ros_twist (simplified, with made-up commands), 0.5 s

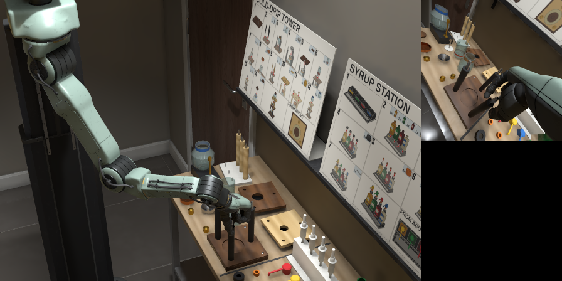R 428 462 168, 0 0 -100, -42 91 0, 7, tips 5 37 149, 36 71 150, 8 54 84, -14 50 75. Base. Camera 1899 -165 1520, -79 30 -54, 36 93 -1

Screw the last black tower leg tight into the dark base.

twist: {linear: {x: 0.000, y: 0.000, z: 0.000}, angular: {x: 0.00, y: 0.00, z: 0.00}}
gripper: {position: 0.000}
thumb: {thumb_x: 0.035, thumb_y: 0.023, thumb_z: -0.002}
index: {index_x: -0.016, index_y: -0.026, index_z: -0.007}
middle: {middle_x: 0.000, middle_y: 0.000, middle_z: 0.000}
ring: {ring_x: 0.000, ring_y: 0.000, ring_z: 0.000}
cmd_vel: {linear: {x: 0.000, y: 0.000}, angular: {z: 0.000}}
